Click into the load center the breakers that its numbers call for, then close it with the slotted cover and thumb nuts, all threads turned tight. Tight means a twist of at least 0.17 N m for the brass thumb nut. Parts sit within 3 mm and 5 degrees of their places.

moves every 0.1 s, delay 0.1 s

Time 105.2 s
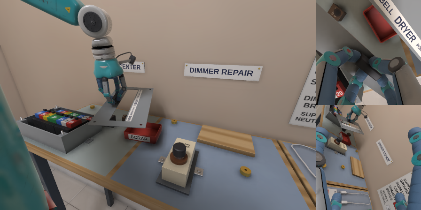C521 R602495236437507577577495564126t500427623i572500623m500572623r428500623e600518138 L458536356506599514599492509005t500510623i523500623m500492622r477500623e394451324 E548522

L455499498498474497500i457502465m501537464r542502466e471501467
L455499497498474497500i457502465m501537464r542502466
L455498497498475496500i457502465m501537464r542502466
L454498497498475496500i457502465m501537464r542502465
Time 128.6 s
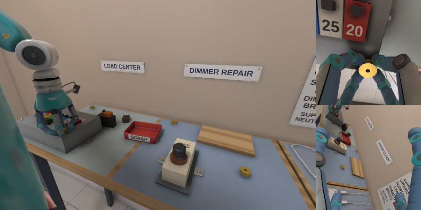C521 R602495236437507577577495564126t500427623i572500623m500572623r428500623e600518138 L429556338500600500594500533019t500515623i516500622m500483622r484500622e386449313 E548522

L499498500500558500500t500491495i490500495m500511494r511500494
L499498500500558500500t500490495i489500495m500513494r513500494
L499498500500558500500t500489494i487500494m500514493r514500493e500500500
L499498500500559500500
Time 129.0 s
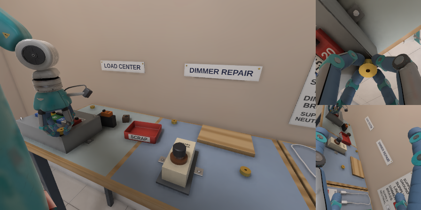C521 R602495236437507577577495564126t500427623i572500623m500572623r428500623e600518138 L429556338500600500586500450018t500515623i516500622m500484622r484500622e387448313 E548522

L500498500499559500500t500491495i490500495m500511494r511500494
L500498500499559500500t500492496i491500496m500510495r510500495
L500498501500558500500i492500497m500509496r509500496e500500500
L500498500500558500500
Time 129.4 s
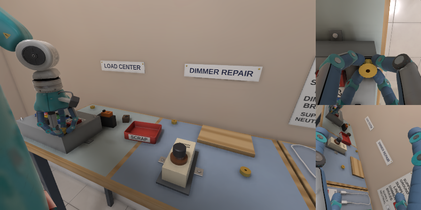C521 R602495236437507577577495564126t500427623i572500623m500572623r428500623e600518138 L429556338500600500516500401019t500515623i516500622m500483622r484500622e387448314 E548522

L500498500499559500500i491499496m500510495r510499495
L500498500499559500500t500491495i489499494m500512494r512499494
L500498500500555499500t500492496i492499496m500509496r509499496
L500498500500534499500i492499496r509499496e499501499
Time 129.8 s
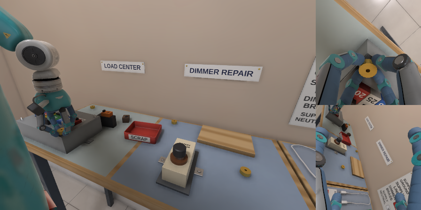C521 R602495236437507577577495564126t500427623i572500623m500572623r428500623e600518138 L429556338500600500435500424019t500515623i516500622m500483622r484500622e388447314 E548522

L500498500500512500500r509499496
Li492499496
Li491499496m500510495r510499495
Lt500494497i494499497m500507497r507499497
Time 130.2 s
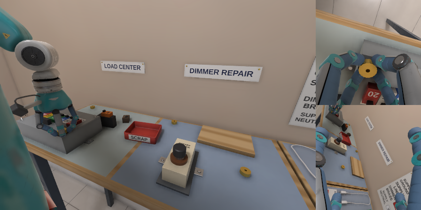C521 R602496236437507577577495564126t500427623i572500623m500572623r428500623e600518138 L429556338500600500421500438019t500515623i516500622m500483622r484500622e388447314 E548522

Lt500498499i498500499m500502499r502500499
L501498500500498500500t500501500i501500500m500499500r499500500
L501498500500492500500t500502500i502500500m500498500r498500500
L500498500500484500500t500503500i503500500m500497500r497500500
L500499500500466500500t500504500i504500500m500495500r496500500
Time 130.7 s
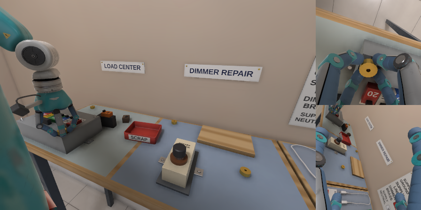C521 R602496236437507577577495564126t500427623i572500623m500572623r428500623e600518138 L429556338500600500427500432023t500518623i518500622m500482622r482500623e388447314 E548522

L500499499500450500500t500506499i505500500r495500500
L500499499501443500500t500504500e498503498
L500499499501441500500m500498500r497500500
L499499500500441500500i502500501m500498501
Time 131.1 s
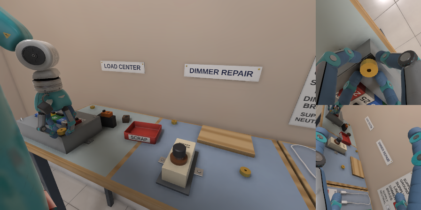C521 R602495236437507577577495564126t500427623i572500623m500572623r428500623e600518138 L429556338500600500492500400033t500523623i523500622m500477622r477500623e387448314 E548522

L499499500500441500500
L500499500500441500500e498503499
L500499499500441500500t500501500
L498499500501441501500
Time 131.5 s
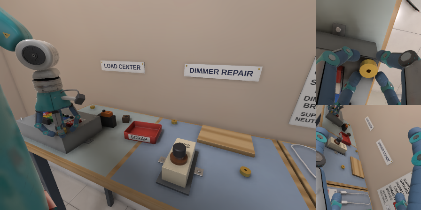C521 R602495236437507577577495564126t500427623i572500623m500572623r428500623e600518138 L429556338500600500572500430035t500524623i525500623m500476623r476500623e386448313 E548522

L499499500501440501500
L500499500500441500500e497503498
L500499500500441500500
L499499500501441500500
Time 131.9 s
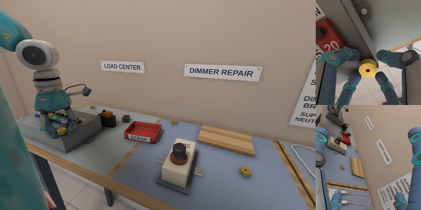C521 R602495236437507577577495564126t500427623i572500623m500572623r428500623e600518138 L429556338500600500599500512036t500525623i524500623m500476623r476500623e386449313 E548522

L499499499501441500500
L500499499501441500500e498503498
L500499500500441500500
L500499500500441500500
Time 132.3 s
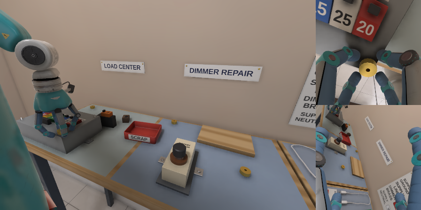C521 R602495236437507577577495564126t500427623i572500623m500572623r428500623e600518138 L429555338500600500553500585036t500525623i524500623m500476623r476500623e385449312 E548522

L499499500500441500500
L500499499501441500500e498503498
L500499499501441501500
L500498500500441500500
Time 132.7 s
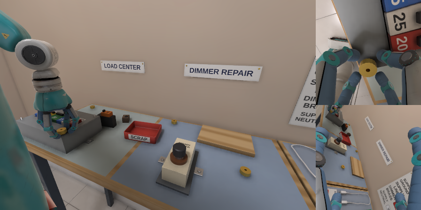C521 R602495236437507577577495564126t500427623i572500623m500572623r428500623e600518138 L429555338500600500468500595036t500525623i524500623m500476623r476500623e385450312 E548522

L500499500500441500500e498503499
L500499500500441500500
L500499500501443500500
L499499500501454500500
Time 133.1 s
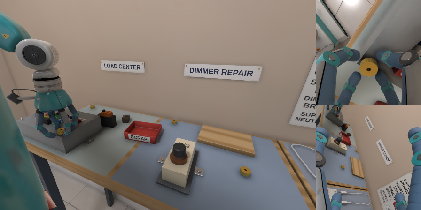C521 R602495236437507577577495564126t500427623i572500623m500572623r428500623e600518138 L429555338500600500407500536036t500525623i524500623m500476623r476500623e384451311 E548522

L500499500500467500500e498503499
L500499500500473500500
L500499500500474500500e496505497
L500499499500480500500e493507494
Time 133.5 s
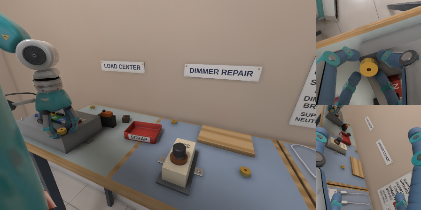C521 R602495236437507577577495564126t500427623i572500623m500572623r428500623e600518138 L429556338500600500401500486036t500525623i524500623m500476623r476500623e383453311 E548522

L500499499500490500500
hold
L499499500
hold
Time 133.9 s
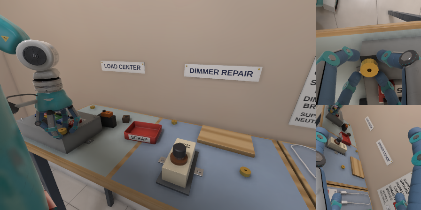C521 R602496236437507577577495564126t500427623i572500623m500572623r428500623e600518138 L429556338500600500404500472036t500525623i524500623m500476623r476500623e382454310 E548522

hold
hold
hold
L499498500
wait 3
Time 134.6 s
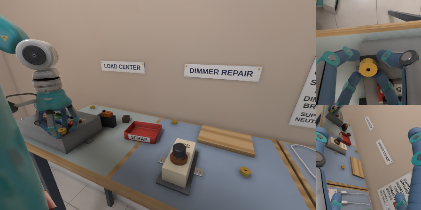C521 R602495236437507577577495564126t500427623i572500623m500572623r428500623e600518138 L429556338500600500404500472036t500525623i524500623m500476623r476500623e382454309 E548522

L500499500500501500500t500495500i495500500m500506500r504500500
L500499499500502500500
L499499499500503500500t500495500i494500500m500506500r504500500e503496502
L499499500500505500500t500495500i494500500m500506500r504500500e503495503
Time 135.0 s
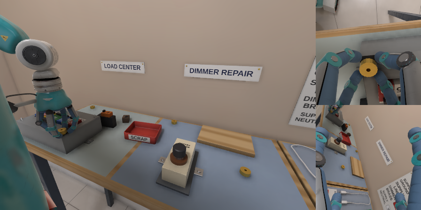C521 R602495236437507577577495564126t500427623i572500623m500572623r428500623e600518138 L428555338500600500403500475026t500520623i520500623m500481624r480500623e383453310 E548522

L500499500500512500500t500495500r504500500
L500499500500521500500t500499500i498500499m500502499r501500500
L500499500500537500500t500497498i494500497m500507496r505500498
L500499500500551500500t500494496i489500494m500512493r509500495
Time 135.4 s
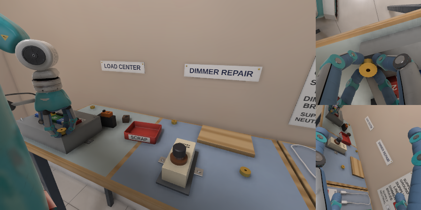C521 R602495236437507577577495564126t500427623i572500623m500572623r428500623e600518138 L429556338500600500400500509021t500517623i517500623m500483623r482500623e384452311 E548522

L500499500499556500500t500491495i486500493m500514493r512500494e501499501
L499499500499558500500t500494497i489500495m500511495r509500496
L499498500500558499500i490500495r508500496
L500498500500558499500
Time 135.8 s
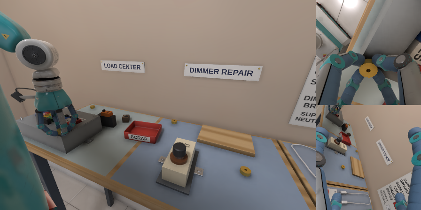C521 R602495236437507577577495564126t500427623i572500623m500572623r428500623e600518138 L429555338500600500441500581019t500516622i516500622m500484623r484500622e384450311 E548522

L500498500500559500500e501499501
L500498500500559500500
L500498500500558500500
L500498500499558500500
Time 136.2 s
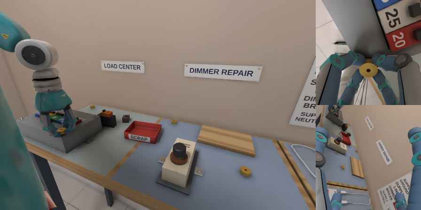C521 R602495236437507577577495564126t500427623i572500623m500572623r428500623e600518138 L429556338500600500524500597019t500516622i516500622m500484623r483500622e385450312 E548522

L500498500499559500500e500500500
L500498499500558500500
L500498499500558500500
L500498499499558500500
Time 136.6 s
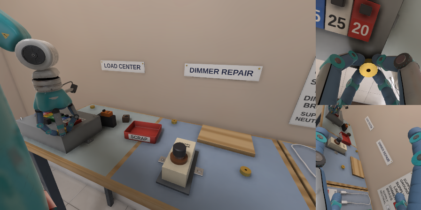C521 R602495236437507577577495564126t500427623i572500623m500572623r428500623e600518138 L429555338500600500590500543019t500516622i516500622m500484623r484500622e386449313 E548522

L500498500499558500500e499499500
L499498500500559499500
L499498499500558499500
L500498499499558500500
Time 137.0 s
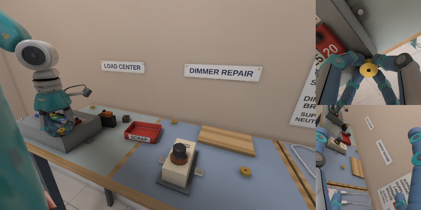C521 R602495236437507577577495564126t500427623i572500623m500572623r428500623e600518138 L429556338500600500591500459019t500516622i516500622m500484623r484500622e386448313 E548522

L500498499499558501500t500493497i489500495m500511495r510500496e501500501
L499498499500558500500t500494497i490500495m500510495r508500496
L499498499500558499500i490500496
L499498499499558500500
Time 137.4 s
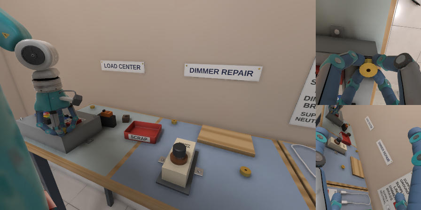C521 R602495236437507577577495564126t500427623i572500623m500572623r428500623e600518138 L429556338500600500527500404019t500516622i516500622m500484623r484500622e387448313 E548522

L500498500499558500500t500493497i489501495m500511495r509501496e500500501
L500498500500559500500t500492496i487501494m500513494r510501495
L499498499500558500500t500494497i490501495m500510495r508501496
L499498499500554500500i490501495r508501496
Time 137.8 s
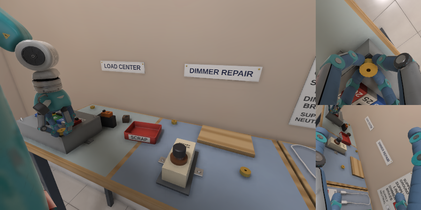C521 R602495236437507577577495564126t500427623i572500623m500572623r428500623e600518138 L429556338500600500443500418019t500516622i516500623m500484623r484500622e388447314 E548522

L499498500499534500500i489501495m500511495r509501496
L499498500500513500500i490501495m500510495r508501496
Li490501495r508501496
Lt500493496i488501494m500512494r509501495
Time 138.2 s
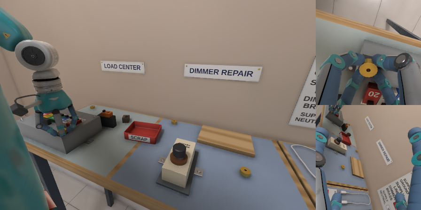C521 R602495236437507577577495564126t500427623i572500623m500572623r428500623e600518138 L429556338500600500421500439019t500516622i516500623m500484623r484500622e388447314 E548522

Lt500495498i492501497m500508497r506501498
L499498500500499500500t500498499i497500499m500503499r502500499
L499498500500498500500t500501500i501500500m500499500r499500500
L500498500500492500500t500502500i502500500m500498500r498500500
L500498500500483500500t500503500i503500500m500497500r497500500e499503499
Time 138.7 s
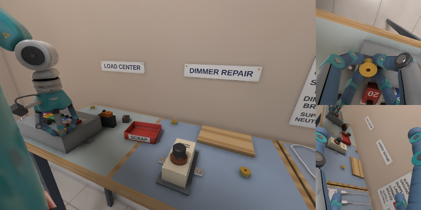C521 R602495236437507577577495564126t500427623i572500623m500572623r428500623e600518138 L429556338500600500425500434022t500518622i518500623m500482623r482500622e388447314 E548522

L500499499500466500500t500504500i504500500m500496500r496500500
L500499499500451500500t500504501i505500500m500495500r496500501
L500499499500444500500t500504501m500495500r496500501e498502499
L500499500501442500500i503500500
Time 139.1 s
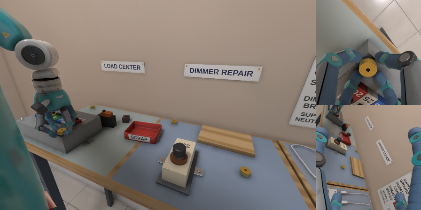C521 R602495236437507577577495564126t500427623i572500623m500572623r428500623e600518138 L429556338500600500480500402031t500522623i522500623m500478623r478500623e387448314 E548522

L499499500501440501500
L499499500500440500500
L500499500500441500500r499500500e497503498
L500499500501441500500
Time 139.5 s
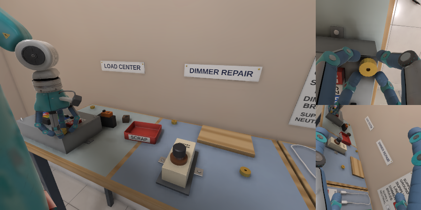C521 R602495236437507577577495564126t500427623i572500623m500572623r428500623e600518138 L428556338500600500564500423035t500524623i524500623m500476623r477500623e386448313 E548522

L500499500501441500500
L499499499500441500500
L500498500500441500500e498502498
L500498500501441500500
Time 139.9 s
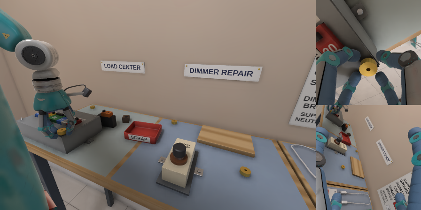C521 R602495236437507577577495564126t500427623i572500623m500572623r428500623e600518138 L429555338500600500600500501035t500524623i524500623m500476623r476500623e386449313 E548522

L500499500501441500500
L499499499500441500500e499503499
L500499500500441500500
L500499500501440501500
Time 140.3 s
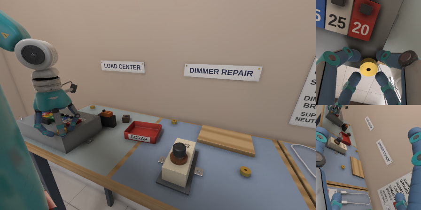C521 R602495236437507577577495564126t500427623i572500623m500572623r428500623e600518138 L429555338500600500562500578035t500524623i524500623m500476623r476500623e385449312 E548522

L500499499500441501500e497503499
L500499499500441500500
L500499500501441500500
L499499500501441500500
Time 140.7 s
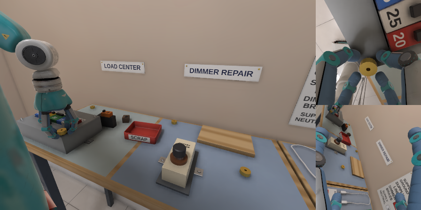C521 R602495236437507577577495564126t500427623i572500623m500572623r428500623e600518138 L429556338500600500479500598035t500524623i524500623m500476623r476500623e385450312 E548522

L500499500501441500500e498503498
L500499500500441500500
L500499499500441500500
L499499500500442500500e497503498
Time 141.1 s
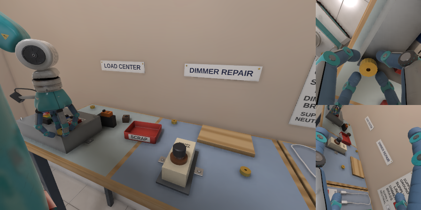C521 R602495236437507577577495564126t500427623i572500623m500572623r428500623e600518138 L429555338500600500411500545035t500524623i524500623m500476623r476500623e384451311 E548522

L499499500500445500500
L500499500501448500500e497504497
L500499499500464500500
L500498499500484500500e497504497
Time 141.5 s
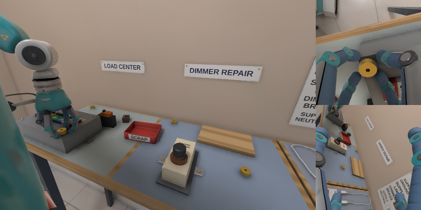C521 R602495236437507577577495564126t500427623i572500623m500572623r428500623e600518138 L429555338500600500403500476035t500524623i524500623m500476623r476500623e383452310 E548522

hold
L500499500
Lt500499500i499500500m500501500
L500499500500501500500t500495500i495500500m500505500r504500500
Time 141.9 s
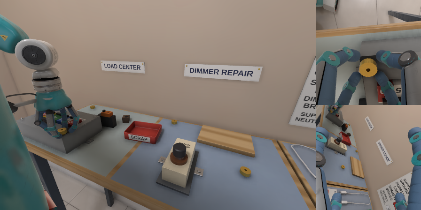C521 R602495236437507577577495564126t500427623i572500623m500572623r428500623e600518138 L429555338500600500404500472034t500524623i524500623m500476623r476500623e382453310 E548522

L500499500500502500500
L499499500500503500500t500495500i495500500m500505500r504500500
L499499500500503500500t500495500i495500500m500505500r505500500
L500499500500508500500i496500500m500505500r505500500
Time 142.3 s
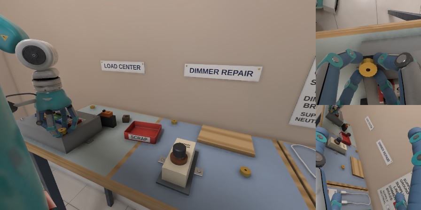C521 R602495236437507577577495564126t500427623i572500623m500572623r428500623e600518138 L428555338500600500403500475023t500517623i518500623m500481623r481500623e383453310 E548522

L500499500500517500500t500499499i498500499m500502499r501500499
L500499499500531500500t500495497i493500496m500507496r506500497e504494504
L500499499500547500500t500492496i488500494m500512494r510500495
L500499500499557500500t500490496i487500494m500513494r512500495
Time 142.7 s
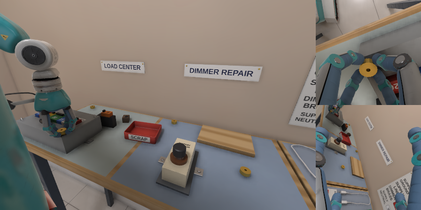C521 R602495236437507577577495564126t500427623i572500623m500572623r428500623e600518138 L429556338500600500402500521019t500516623i516500622m500483622r483500622e384451311 E548522

L500498500499559500500t500493497i490500496m500510496r509500496
L500498500500559500500e500499500
L500498499500560500500
L500498499499560500500m500510495
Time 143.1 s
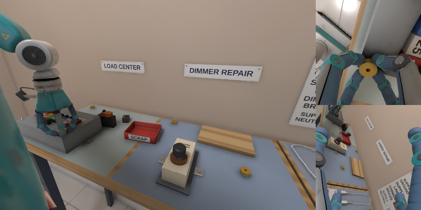C521 R602495236437507577577495564126t500427623i572500623m500572623r428500623e600518138 L429556338500600500455500589019t500516623i516500623m500484623r484500622e385450312 E548522

L500499499499560500500
L500498499499560499500t500492496i490500495r509500496e500499499
L499498499500559499500
L499498500500559500500i489500494m500511494r510500495
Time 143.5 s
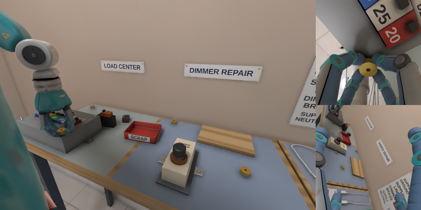C521 R602495236437507577577495564126t500427623i572500623m500572623r428500623e600518138 L429555338500600500541500591019t500516623i516500623m500484623r484500622e386449312 E548522

L500498499500560500500t500490495i487501494m500513494r512500494
L500499499499560500500t500489494i486501493m500514493r514501493e500500501
L499498499499560500500
L499498500500560500500
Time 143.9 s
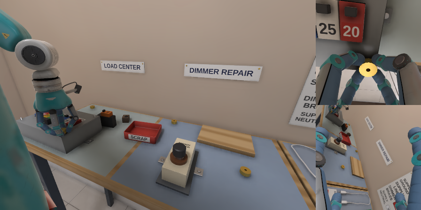C521 R602495236437507577577495564126t500427623i572500623m500572623r428500623e600518138 L429556338500600500597500525018t500516623i516500623m500484622r484500622e386449313 E548522

L499499499500560500500
L499499500499560500500e500500500
L499498500499560500500
L499498500500546500500
